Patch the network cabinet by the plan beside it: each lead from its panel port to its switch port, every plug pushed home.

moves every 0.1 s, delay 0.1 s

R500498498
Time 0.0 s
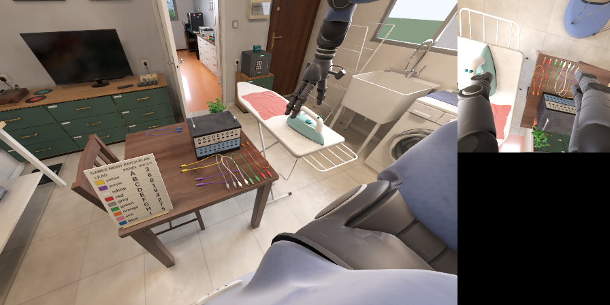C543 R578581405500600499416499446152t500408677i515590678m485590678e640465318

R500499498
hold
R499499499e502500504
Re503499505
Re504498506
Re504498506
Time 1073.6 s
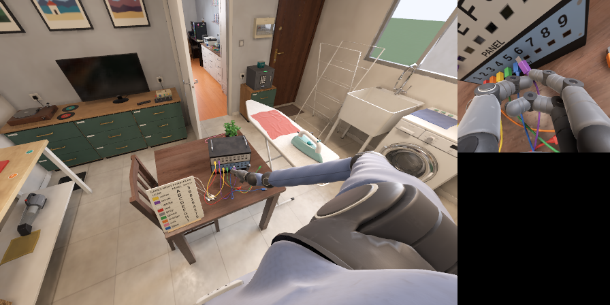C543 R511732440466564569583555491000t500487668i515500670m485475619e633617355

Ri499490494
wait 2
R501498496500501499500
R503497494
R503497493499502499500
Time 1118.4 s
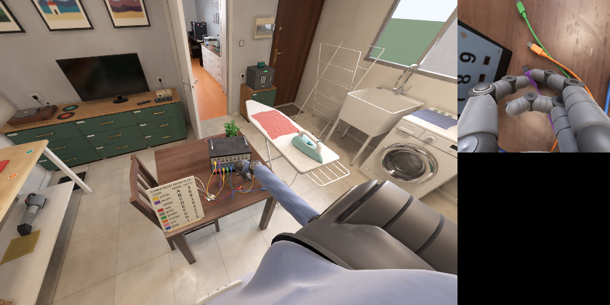C543 R529741441522589540541529414000t500480668i515503672m485475619e594675316

R500494499
hold
hold
R500498499
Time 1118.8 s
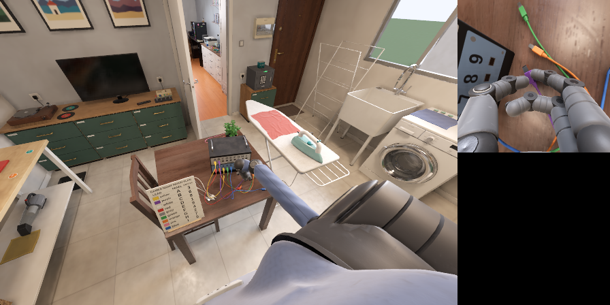C543 R529739441522589540541528413000t500480668i515503672m485475619e594676316

hold
R500501499
R501504498
R501506498
R501506498
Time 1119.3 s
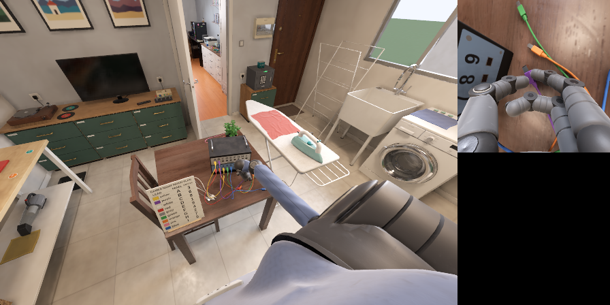C543 R530741441522589540541528413000t500480668i515503672m485475619e595675317

R500503498
R500500498
hold
hold
Rt500489501i500512505
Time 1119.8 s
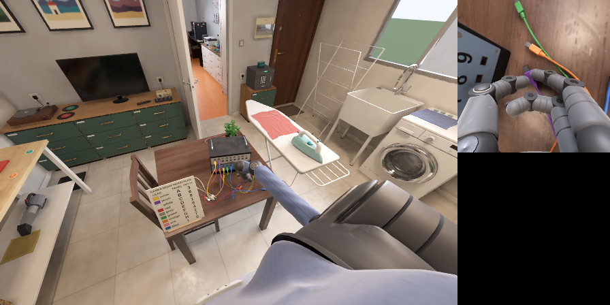C543 R530742440522589540541528413000t500480668i515503672m485475619e596674317

Rt500484502i500518507
Rt500486501
Rt500493500i500513504
Rt500503500
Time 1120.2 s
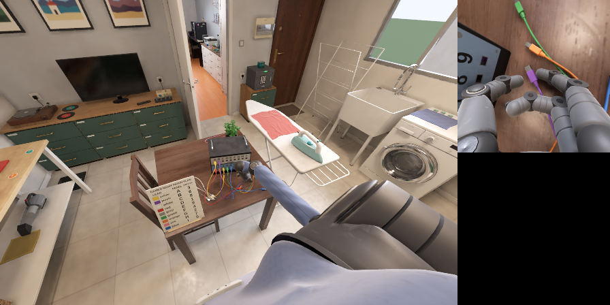C543 R530742440522589540541529414006t500466669i515515677m485475619e596674317

Rt500505500i500508503
Rt500505500i500508504
Rt500503500i500507504
Ri500506504
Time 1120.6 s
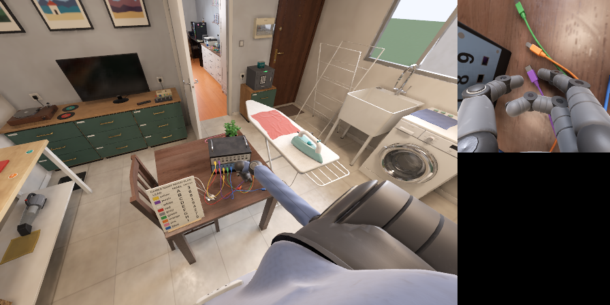C543 R530742441522589540541529414002t500471669i515517678m485475619e596674317

Ri500506503
Ri500506502
Ri500506501
R501500499i500506500
R500494499
R500488499501500499500i500506500
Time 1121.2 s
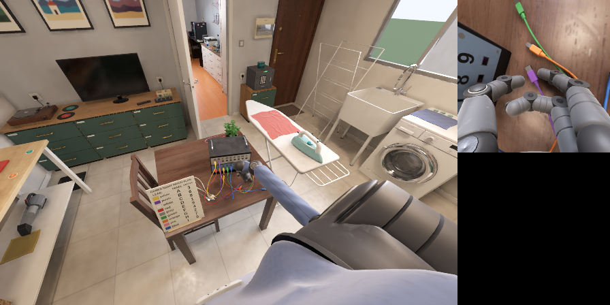C543 R530741440522589540541528413003t500472669i515519678m485475619e595675317

R497489498503501494500i500501500
R495493498505501488500i500497500
R495496499505501485500i500495500
R497498498505502485500
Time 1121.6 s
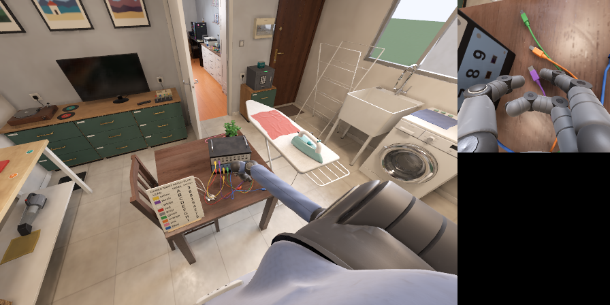C543 R529738440535582545544527415003t500472669i515519678m485475619e601667328

R496499497505502485500t500501500
R497498498505501486500
R498497499503501491500
hold
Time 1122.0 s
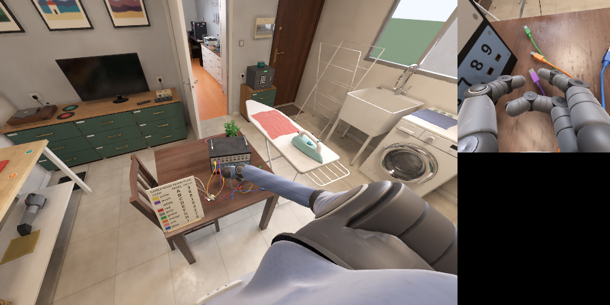C543 R528738440551571549547525415001t500473669i515517678m485475619e600659341

hold
R500498498
Rt500504500
hold
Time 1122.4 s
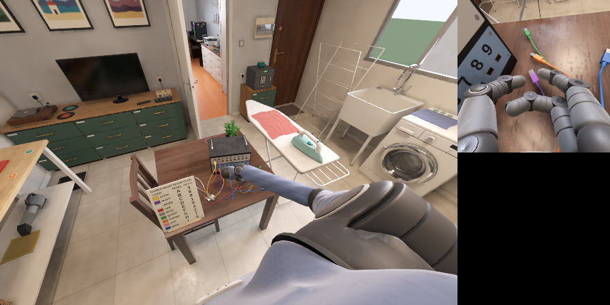C543 R528738439551571549547524415000t500473669i515517678m485475619e600659341

Rt500503500
hold
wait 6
R500503498501500500500
R501508498501501500500
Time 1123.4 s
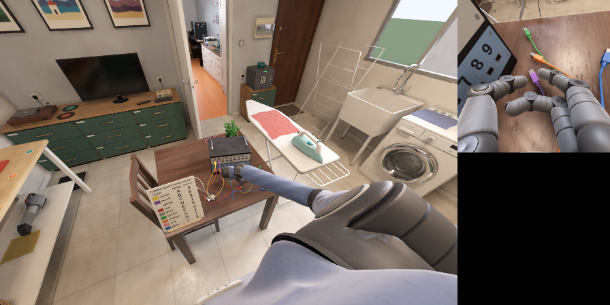C543 R528738439551571549547524415000t500476669i515517678m485475619e600659341

R502508499
R501505500
R501503500
R500502500
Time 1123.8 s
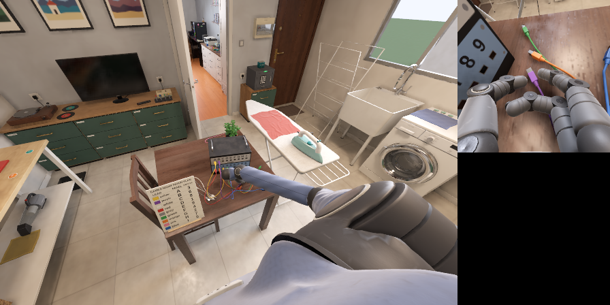C543 R529742440551571549546525415000t500476669i515517678m485475619e599658342

R500501500
hold
R500499499
hold
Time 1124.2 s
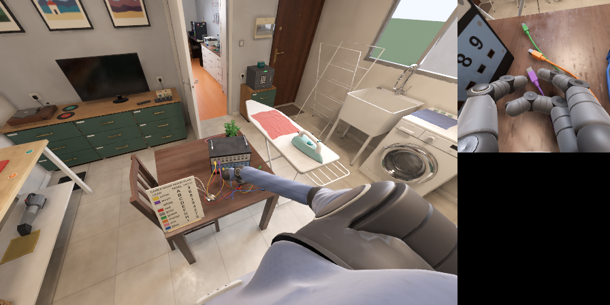C543 R529743440551571549546525415000t500476669i515517678m485475619e599658343

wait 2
R501500500
R502501501
R502500501
R500500500
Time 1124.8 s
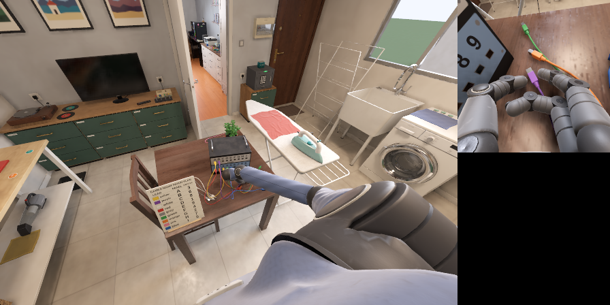C543 R530744441551571549546525415000t500476669i515517678m485475619e599658343

R500500499
hold
R499500499
R499500499i500502501
hold
Ri500503502
Rt500505499i500494500
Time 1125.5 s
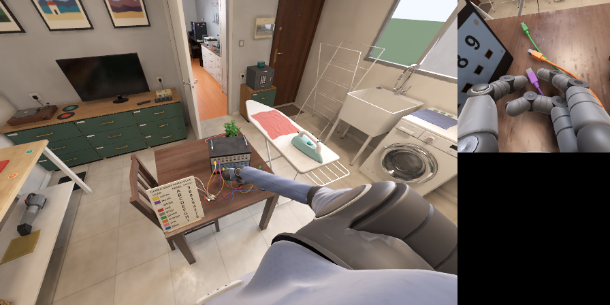C543 R530744441552571549546525415000t500476669i515516678m485475619e599658344

Ri500482492
Ri500483492
Rt500502500i500488493
Rt500506497i500490495
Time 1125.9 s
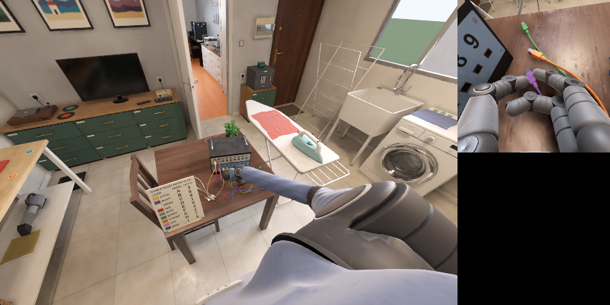C543 R530744441551571549546525415000t500479669i515506674m485475619e599658343

Rt500508496
hold
Rt500509495
Rt500509495
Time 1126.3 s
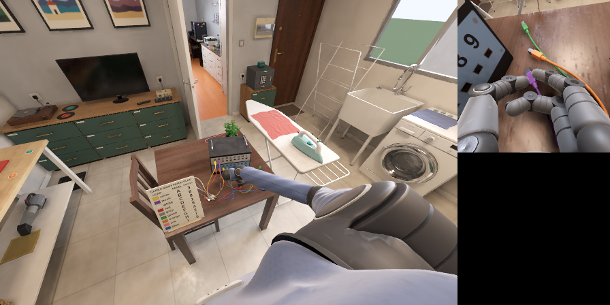C543 R530744441551571549546525415000t500480668i515506674m485475619e599658343

Rt500510495
hold
hold
R500497499
R500495499
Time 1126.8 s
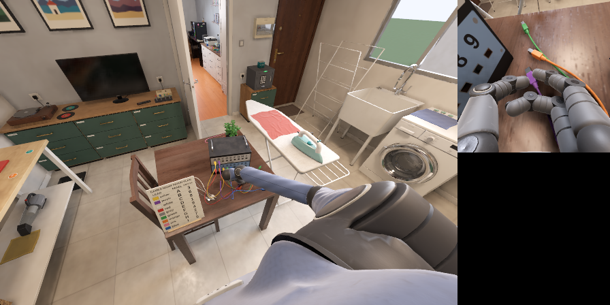C543 R530744441551571549546525415000t500481668i515507674m485475619e599658343

R500494499
R500494499
R500493499
R500491498
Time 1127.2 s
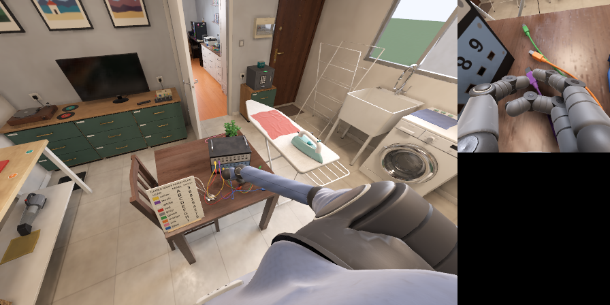C543 R530742441551571549546525415000t500481668i515507674m485475619e599658343

R500490498
R499491499
R499493500
hold
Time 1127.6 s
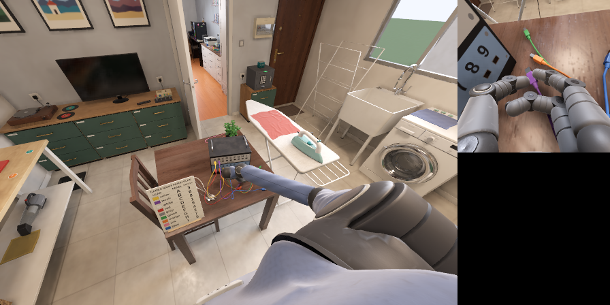C543 R530739441551571549546525415000t500481668i515507674m485475619e600659342

R500498499
hold
Rt500493503i500499500
Rt500492502
Rt500491500
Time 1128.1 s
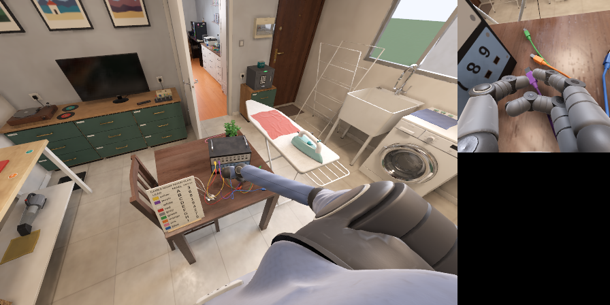C543 R530739441551571549546525415000t500477669i515506674m485475619e600658342

Rt500498499i500501500
Rt500503499
Rt500505500
hold
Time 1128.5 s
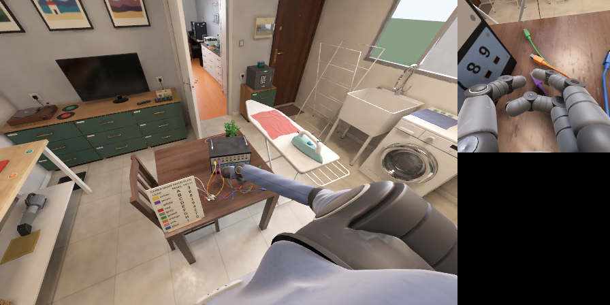C543 R530739441551571549546525415000t500476668i515506674m485475619e600658342

hold
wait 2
Ri500489493
hold
Ri500490493
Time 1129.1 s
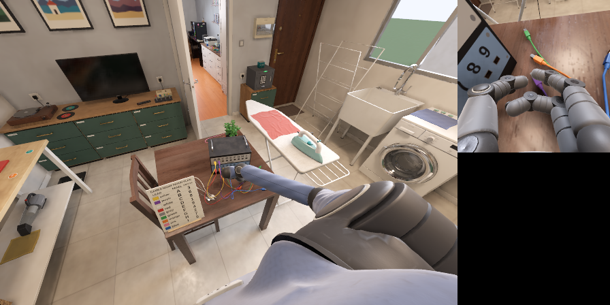C543 R530739441551571549546525415000t500478669i515499669m485475619e600658342

Ri500495496
hold
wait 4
Rt500498500i500515508
hold
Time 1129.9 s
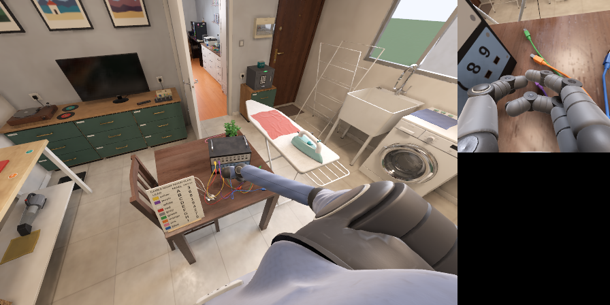C543 R530739441551571549546525415000t500478669i515495666m485475619e600658342

Ri500513507
Ri500508505
Ri500506504
Ri500505504
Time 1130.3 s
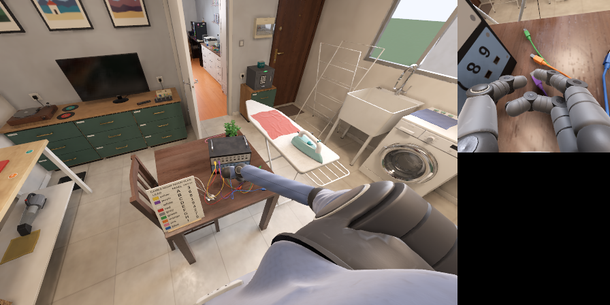C543 R530739441551571549546525415000t500476669i515510675m485475619e600658342

hold
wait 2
Rt500497501i500496500
hold
hold
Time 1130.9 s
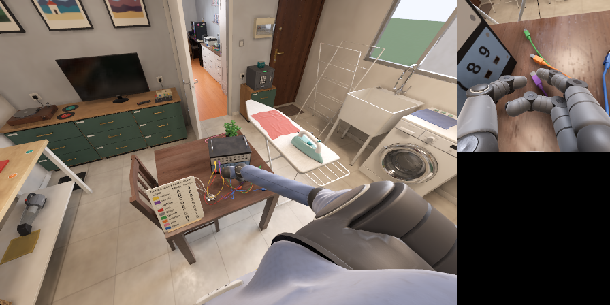C543 R530739441551571549546525415000t500475669i515513678m485475619e600658342

hold
Rt500499500
hold
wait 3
R501501492502497507500
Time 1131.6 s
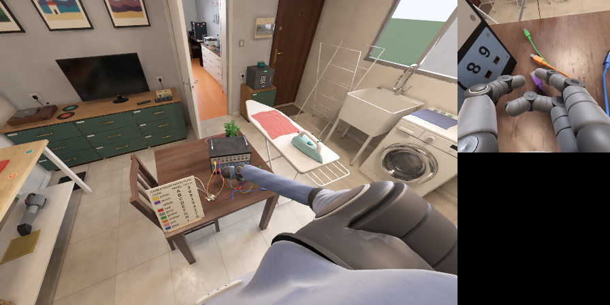C543 R530739441551571549546525415000t500472670i515511678m485475619e600658342

R502503487503495513500
R503503489502497510500
R502503497
R500503501500499501500
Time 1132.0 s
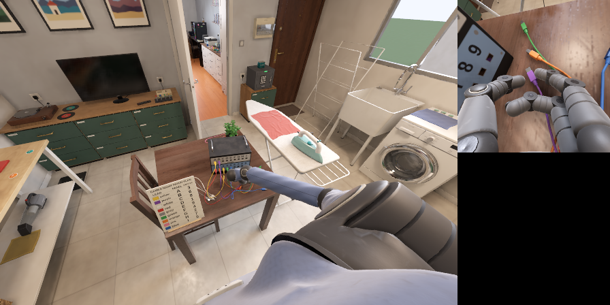C543 R530742438540575552546533418000t500472670i515511678m485475619e608655339

R500502501
R501501500
R501500499
hold
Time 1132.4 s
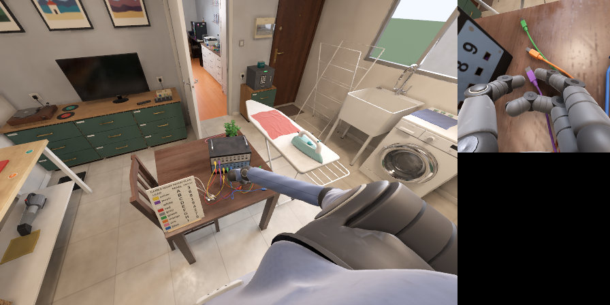C543 R531743438540575553547533418000t500472670i515511678m485475619e609654340

hold
hold
R501500501500502500500
R502501502499503500500
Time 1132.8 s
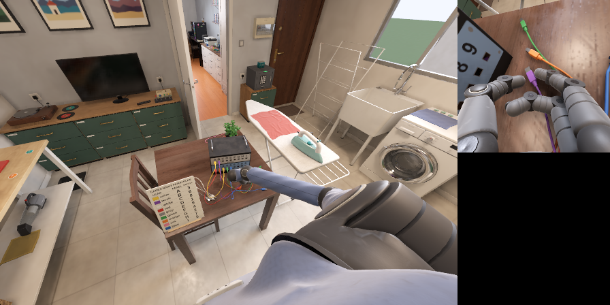C543 R531743439540575552546533417000t500472670i515511678m485475619e608655340

hold
R500500499500501500500
hold
R499500499
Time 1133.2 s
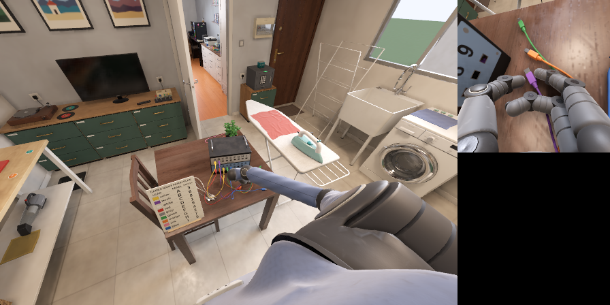C543 R531744439541576551544532416000t500472670i515510678m485475619e607657339

Ri500501501
Ri500502502
Ri500503502
Ri500505502
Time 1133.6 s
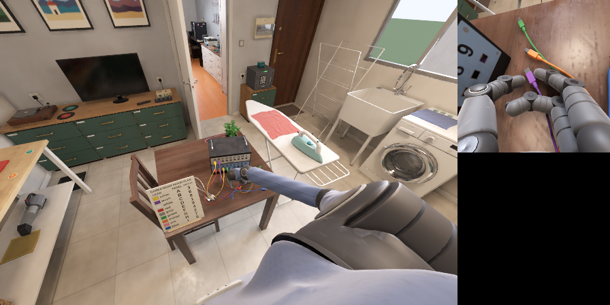C543 R531744439541576551544532416000t500472670i515509678m485475619e607656339

Ri500506502
Ri500507502
R500501499i500507502
Ri500507502
Ri500508503
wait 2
Rt500509499i500508504
hold
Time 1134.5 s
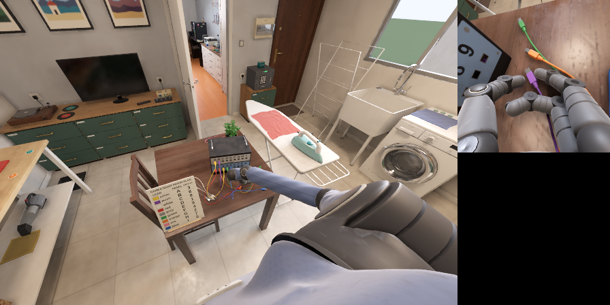C543 R531744439541575551544532416000t500472670i515510678m485475619e607656340

Rt500508499
hold
hold
hold
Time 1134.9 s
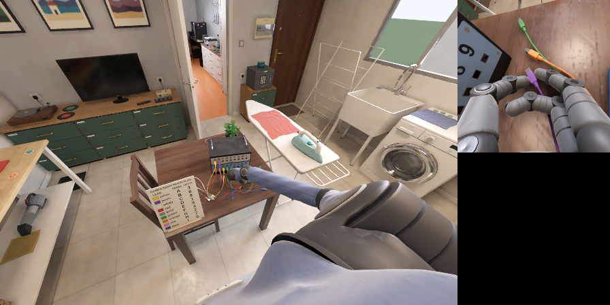C543 R531744439541575551544532416000t500481669i515510678m485475619e607656340

Ri500509503
Rt500502497
hold
Rt500501497
Rt500501497
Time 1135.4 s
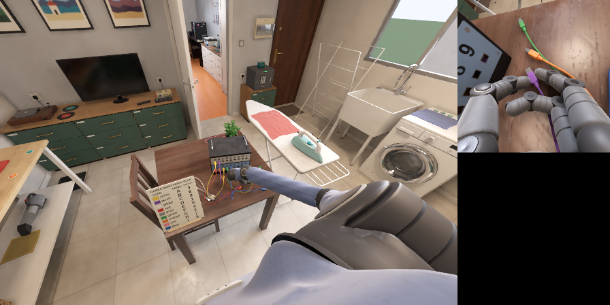C543 R531744439541575551544532416000t500483666i515511678m485475619e607656340

hold
Rt500500501i500497496
Rt500499503i500492495
Rt500499504
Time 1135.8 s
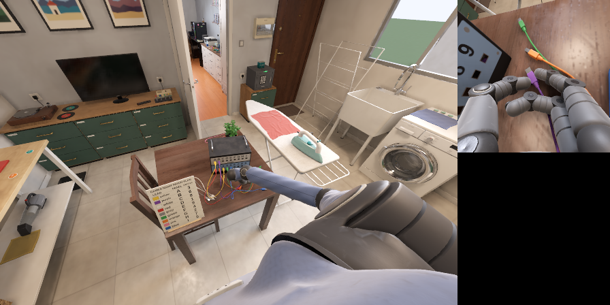C543 R531744439541576551544532416000t500482666i515509676m485475619e607656339

Rt500501502
Rt500504500i500495497
Rt500506497i500495497
Rt500507496i500494496
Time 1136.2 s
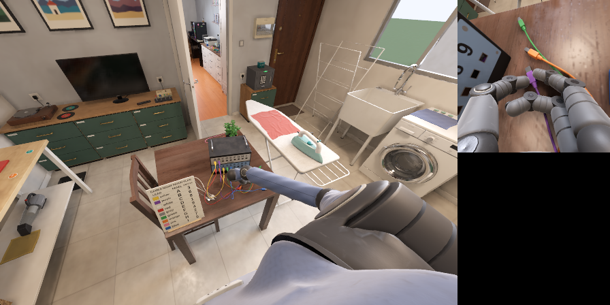C543 R531744439541576551544532416000t500481668i515507675m485475619e607656339

hold
Rt500506496i500493496
hold
hold
R500497499
